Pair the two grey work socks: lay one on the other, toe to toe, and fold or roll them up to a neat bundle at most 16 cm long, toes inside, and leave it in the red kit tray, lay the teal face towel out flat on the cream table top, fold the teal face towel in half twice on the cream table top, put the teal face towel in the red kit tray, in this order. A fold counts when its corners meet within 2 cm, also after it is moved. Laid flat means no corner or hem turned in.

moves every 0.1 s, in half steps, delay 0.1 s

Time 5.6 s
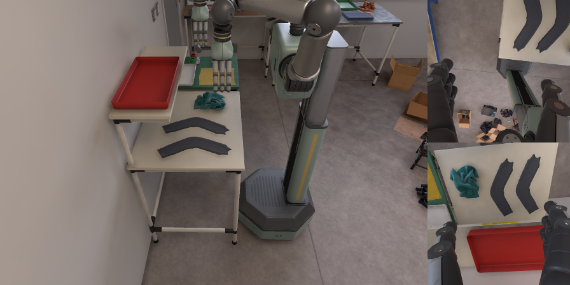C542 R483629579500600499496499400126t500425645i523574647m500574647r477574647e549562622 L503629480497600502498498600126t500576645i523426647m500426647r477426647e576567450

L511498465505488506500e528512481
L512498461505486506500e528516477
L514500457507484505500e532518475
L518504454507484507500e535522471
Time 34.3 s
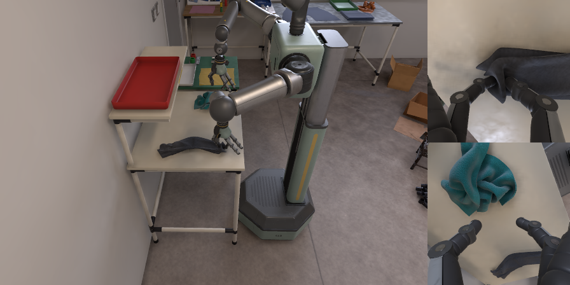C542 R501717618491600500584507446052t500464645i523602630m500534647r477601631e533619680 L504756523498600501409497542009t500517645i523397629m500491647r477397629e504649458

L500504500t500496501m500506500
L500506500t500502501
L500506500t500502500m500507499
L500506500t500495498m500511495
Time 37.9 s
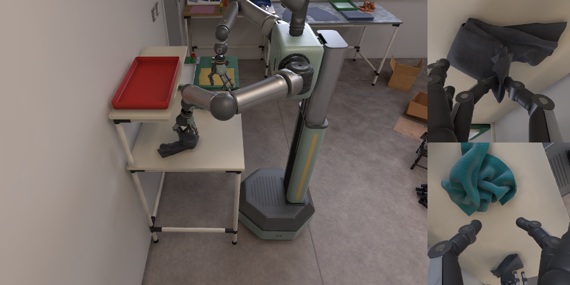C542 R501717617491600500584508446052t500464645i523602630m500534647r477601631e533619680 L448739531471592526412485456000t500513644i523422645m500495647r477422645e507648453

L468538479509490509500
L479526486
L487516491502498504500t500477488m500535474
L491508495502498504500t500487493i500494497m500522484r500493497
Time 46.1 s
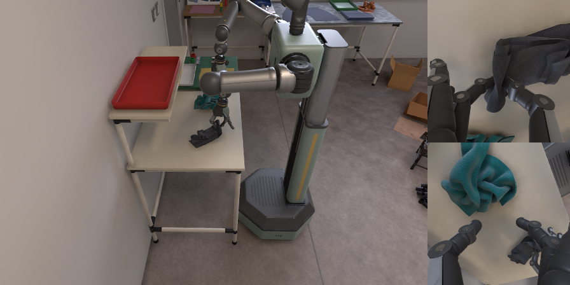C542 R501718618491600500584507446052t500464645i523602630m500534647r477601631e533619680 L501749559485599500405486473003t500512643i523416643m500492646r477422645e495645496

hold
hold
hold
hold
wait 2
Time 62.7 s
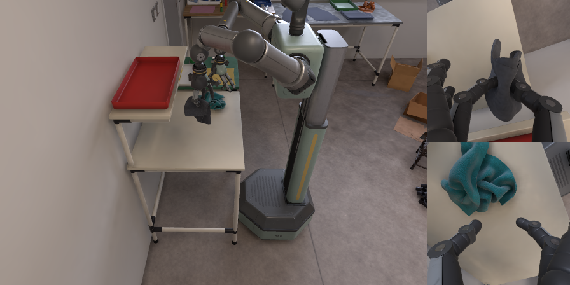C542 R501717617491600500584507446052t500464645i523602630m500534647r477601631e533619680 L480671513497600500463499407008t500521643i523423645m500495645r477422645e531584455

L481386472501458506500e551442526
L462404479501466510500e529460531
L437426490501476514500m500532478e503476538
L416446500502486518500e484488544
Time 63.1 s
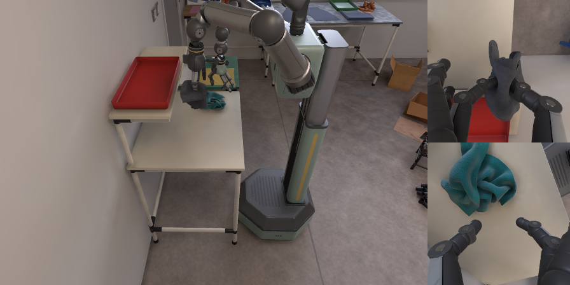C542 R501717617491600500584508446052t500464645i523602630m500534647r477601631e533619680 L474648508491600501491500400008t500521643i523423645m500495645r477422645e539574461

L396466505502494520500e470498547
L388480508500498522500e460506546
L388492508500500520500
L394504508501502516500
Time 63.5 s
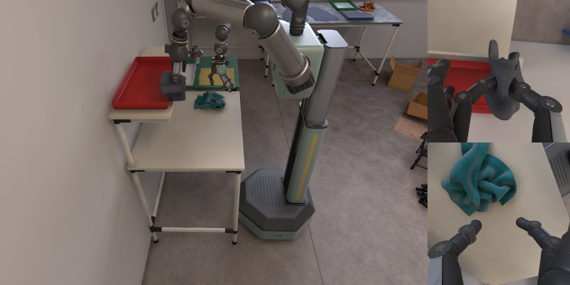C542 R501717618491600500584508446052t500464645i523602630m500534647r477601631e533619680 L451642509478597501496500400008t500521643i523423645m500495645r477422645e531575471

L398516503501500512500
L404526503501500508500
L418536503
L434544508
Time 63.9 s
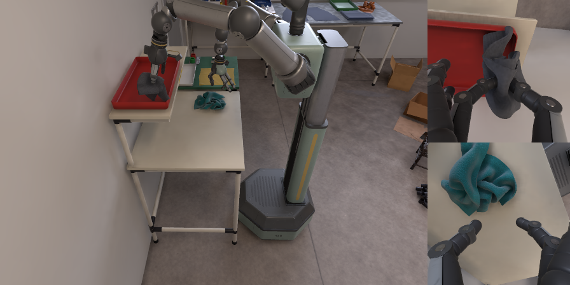C542 R501717618491600500584508446052t500464645i523602630m500534647r477601631e533619680 L428646510471596502496500400008t500521643i523423645m500495645r477422645e519582482

L455550514500500500500e451552537
L472554521500500498500
L487554529503500494500
L497552538505502491500
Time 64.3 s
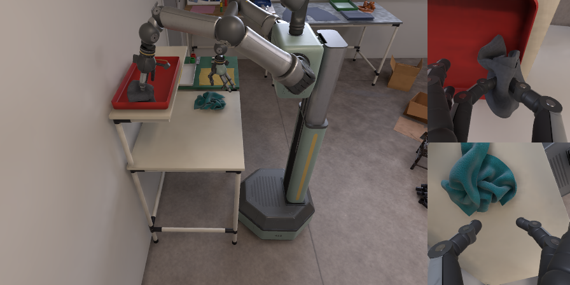C542 R501717618491600500584508446052t500464645i523602630m500534647r477601631e533619680 L419657514473596502495501400008t500521643i523423645m500495645r477422645e510591489

L502546544509502491500
L502538546513502491500
L502526540513502493500
L503518532514502495500
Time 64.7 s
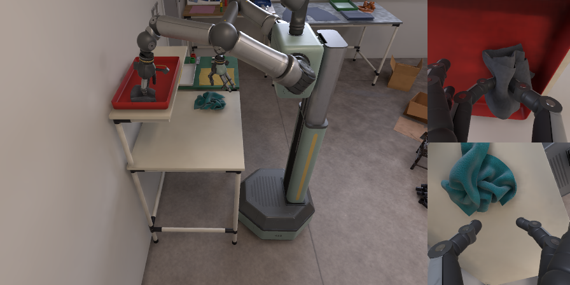C542 R501717618491600500584507446052t500464645i523602630m500534647r477601631e533619680 L418667523480598509494508401008t500520643i523423645m500495645r477422645e506598493

L504510520512502495500
L505506510508502497500
Lm500533477
L504502500502500500500
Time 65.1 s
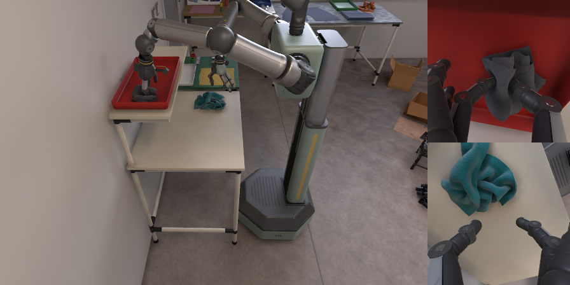C542 R501717618491600500584508446052t500464645i523602630m500534647r477601631e533619680 L418668528483597516493515401008t500520642i523423645m500495646r477422645e505599493

hold
hold
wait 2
L504502502t500483494i500498499m500529481r500498499
L505502506t500495499i500489494m500509493r500490495
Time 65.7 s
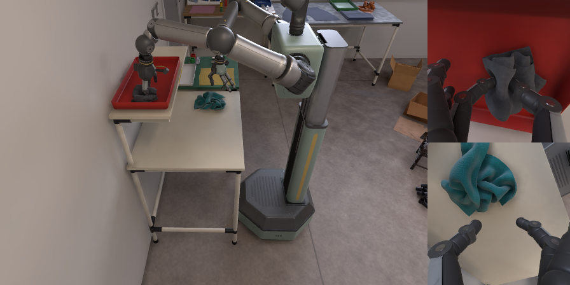C542 R501717618491600500584507446052t500464645i523602630m500534647r477601631e533619680 L418668528483597516493515401008t500520642i523423645m500495646r477422645e505600494

L503500510t500511502i500479487m500481501r500484491
L503500512t500518502i500482489m500469501r500481488
L505500514t500520502i500487491m500467500r500484489
L505498514t500518501i500493495m500478499r500489492
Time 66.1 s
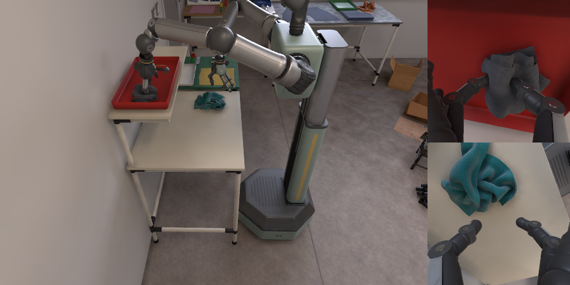C542 R501717618491600500584507446052t500464645i523602630m500534647r477601631e533619680 L419668531484597516493515401044t500531644i523403634m500470647r477403633e505600496

L503500508t500515501i500495496m500492500
L502502504t500512500i500496497m500500501
Lm500502501
L504502498t500506500m500502500
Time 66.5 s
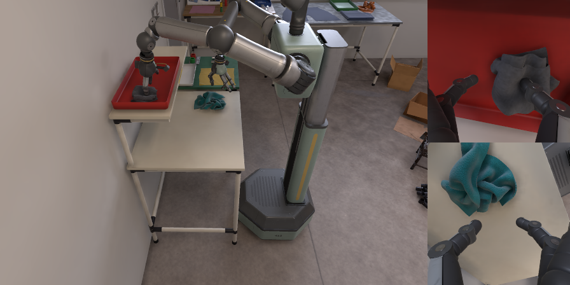C542 R501717618491600500584507446052t500464645i523602630m500534647r477601631e533619680 L419668533483597516493515401064t500543644i523397629m500462647r477397629e505600497

Lt500503501
Lt500501501
Lt500500501
Lt500499501
Lt500498501
Lt500498501
Lt500498500
Lt500497500
L506494497
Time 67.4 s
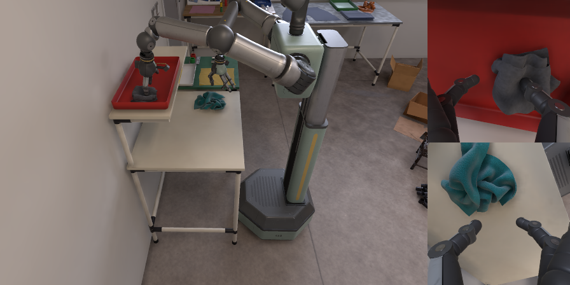C542 R501717618491600500584507446052t500464645i523602630m500534647r477601631e533619680 L419668533483597516493515401061t500541645i523397629m500463647r477397629e505600497

L508484499t500497500
L512466503
L520448504t500497500
L538436503t500499499
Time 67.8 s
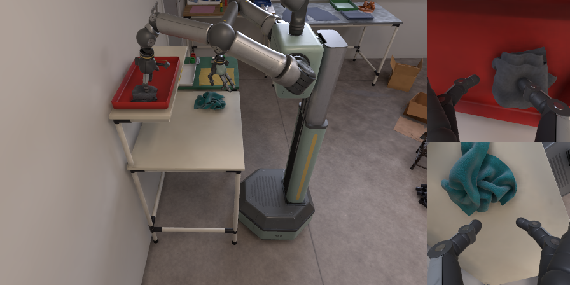C542 R501718618491600500584507446052t500464645i523602630m500534647r477601631e533619680 L420661534483597516493515401058t500539645i523397629m500463647r477397629e507596498

L558434497
R494502499502508500500 L579440489498504500500
R482508502502518500500t500502500m500499500r500502498 L597452483496510498500t500499500m500501500e546448434
R458520506500536498500m500498500 L611474484492522497500t500495500m500505500e554448437
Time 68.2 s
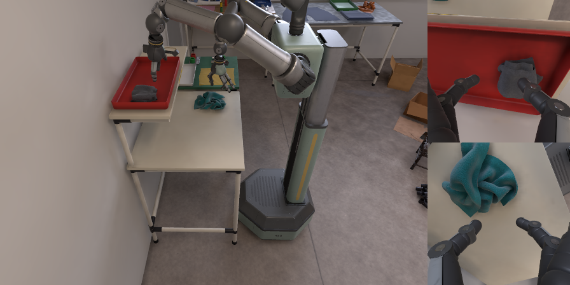C542 R499718618491600501580508441052t500465645i523602630m500534647r477600631e532619679 L436648533484597515489514402058t500538645i523397629m500463647r477397629e515585486

R435534512498556498500t500507499i500498502m500490499r500501499 L621496489486534497500t500492500m500508500e555454445
R415544518498572498500t500503500i500501500m500498500r500503498 L626518495482544496500t500489500m500511500e548466453
R402552521498584498500t500505499i500499500m500494499r500502498 L630530498480552496500t500494499i500501501m500509498r500501501e540474458
R407550518500578498500t500499500i500501499m500502500r500503497 L620542495484556497500t500500501i500501500m500501500r500501500e530488459
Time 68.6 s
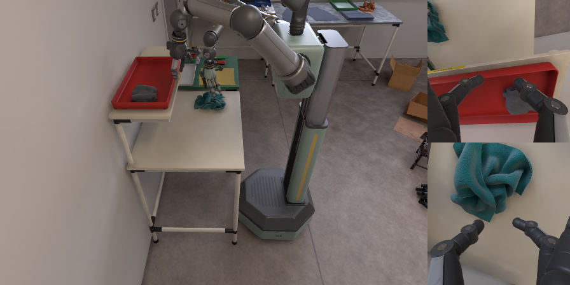C542 R482728622495600503541505409042t500469645i523602630m500529646r477601631e524625673 L463651532488599507459502409039t500530645i523397629m500473646r477397629e527577474

R421546515500568500500t500499500 L610550494490558499500t500499500i500501500m500501500e524500452
R449538509500546500500r500501499 L592560492500558500500t500497500m500504500e508526435
R472530505500526500500i500503497 L574570493510558503500t500488497i500503502m500518495r500500499
R490528501 L560582493518560504500t500498500i500499499m500501500r500496496
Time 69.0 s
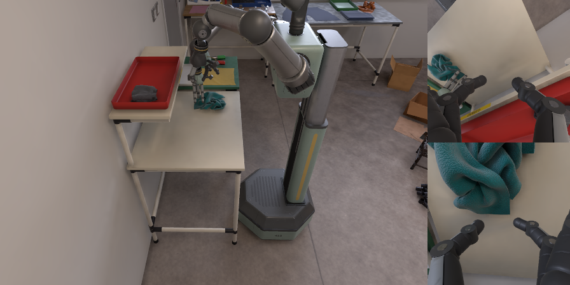C542 R469737625498600505505505400044t500468645i523601631m500530646r477602629e517631666 L483664531489599510425499434031t500527644i523399630m500478645r477402633e531581460

R498526498500502500500 L552584493523560506500i500499500r500496496
R502526498i500503497 L550586493523560506500t500503501i500499500r500496497
R502524498500500500500 L548584496523558506500i500499500m500496501
R502524500500500498500 L546580496523556506500r500496496e505568441
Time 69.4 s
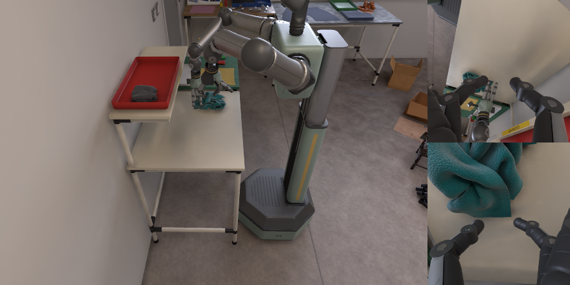C542 R468743625499600505504505400044t500468645i523600631m500530646r477602629e516635665 L493682530494595530404502474033t500526645i523398630m500476646r477402633e531596442

R502520500 L540570496520550504500r500496496
R502514500 L530552497514538503500
R502508502 L520534498510524503500r500498498
R502504502 L510514501504512502500
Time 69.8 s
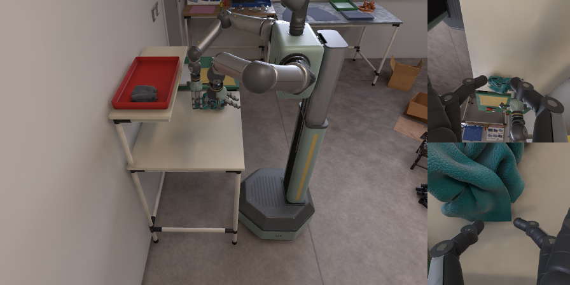C542 R468747625500600505504505400044t500468645i523600631m500530646r477602629e515637664 L499694530501591542400500503034t500526645i523397629m500475646r477402633e532606435

L506504499
L502498502500500500500r500498498
hold
L502498500
R502504500
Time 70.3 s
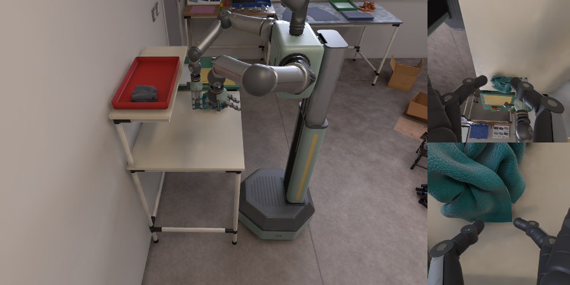C542 R468747625500600505504505400044t500468645i523600631m500530646r477602629e515637664 L500695530502591542400500504034t500526645i523397629m500475646r477404635e531607434

R502510500
R502520498500500502500
R502528498
R502532498498500502500
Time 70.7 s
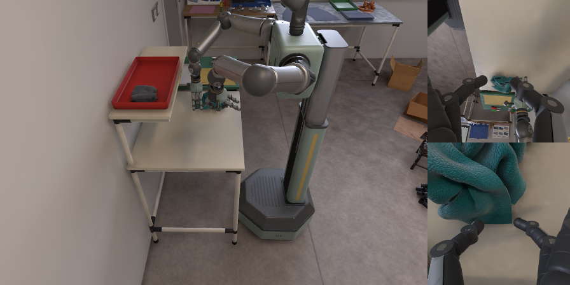C542 R468750625499600505504505400044t500468645i523600631m500530646r477602629e514640663 L500695530502591542400500504034t500526645i523397629m500475646r477405635e531607434

R502532498498500504500
R502526500
R504516500t500501500i500502498m500499500e493504491
R502506500t500505500m500496500e495500492
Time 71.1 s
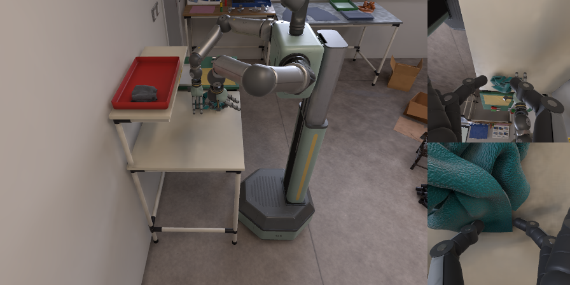C542 R468757624498600504504504400044t500468645i523600631m500530646r477602629e514642663 L500695530502591542400500504034t500526645i523397629m500475646r477405635e531607434

R502502504
R503502506m500496500
R503502506t500505500m500496500
R503502506m500496501
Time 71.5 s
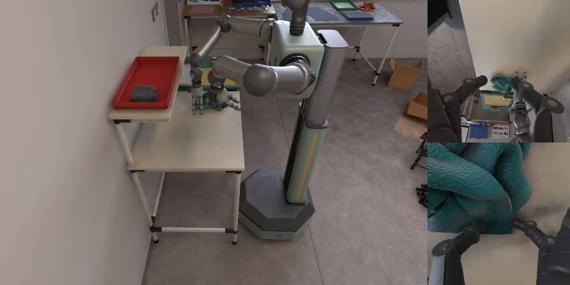C542 R468757625497600504504504400037t500472645i523599632m500527646r477602629e514642663 L500695530502591542400500504034t500526645i523397629m500475646r477405635e531607434

R503502508t500505500
R503502506m500496500
R503504506t500504500m500495500
R503504508t500504500m500495500
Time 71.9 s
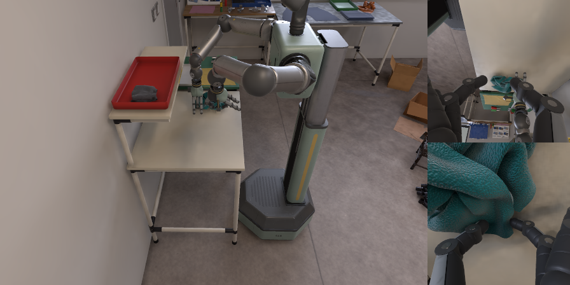C542 R468757626497600504504504400030t500476645i523599632m500523646r477602629e515642664 L500695530502591542400500504034t500526645i523397629m500475646r477405635e531607435

R503502508t500504500m500496500
R503502508t500504500m500496500
R503502506t500504500m500496500
R503502506m500496500
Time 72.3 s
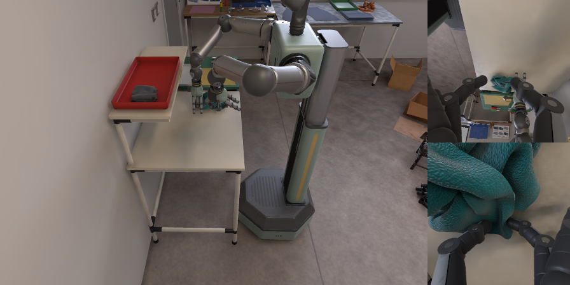C542 R468757627497600504504504400020t500481644i523599632m500518646r477602629e515642664 L500695530502591542400500504034t500526645i523397629m500475646r477405635e531607435

R503502506t500503501m500496500
R503502506t500503501m500496500
R503502508t500503501m500495500
R503502508t500504500m500495500
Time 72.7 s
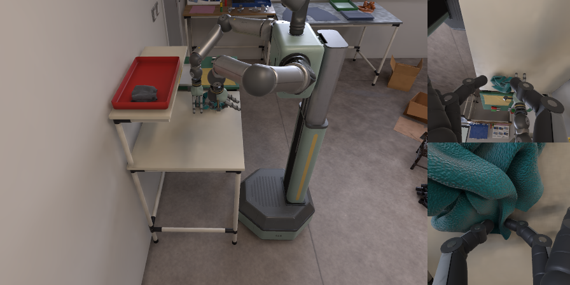C542 R468757628497600504504504400013t500484645i523599632m500515647r477602629e516642665 L500695530502591542400500504034t500526645i523397629m500475646r477405635e531607435

R503504508t500504501m500494500
Rt500504500m500494499
Rt500504500m500494499
Rt500505500m500494499
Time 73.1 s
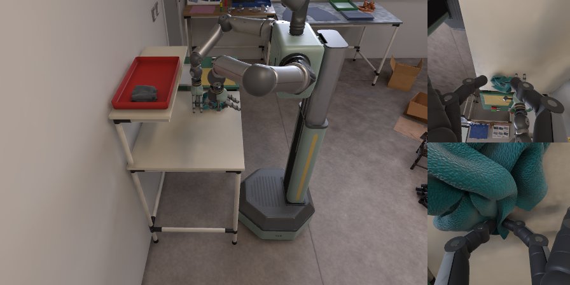C542 R468757629497600504504504400005t500488645i523599632m500511647r477602629e516642665 L500695530502591542400500504034t500526645i523397629m500475646r477405635e531607435

Rt500499500m500494499
Rt500499500m500494499
Rt500502499m500496498
R504500502t500512495i500501499m500482491r500497503
R506492501t500521490i500498501m500470482r500494505
